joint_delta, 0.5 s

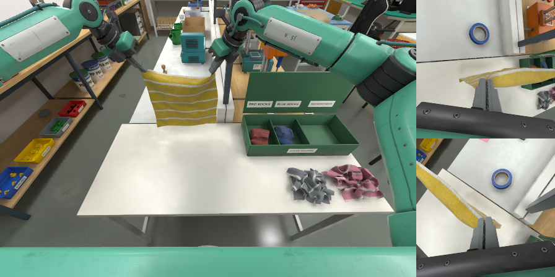R joints 99 24 -85 78 -83 70 10, 729 -19 349, 28 42 -86, 72 -69 -11, 2. L joints 100 46 -86 81 105 -73 -157, 728 245 353, 29 -42 -86, -26 -90 35, 2. Torso joints 693. Base. Head 0 49. Camera 135 1 631, 66 0 -75, 0 -100 0

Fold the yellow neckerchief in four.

R493505495512491493508503 L491503498507496503506498 B500500500
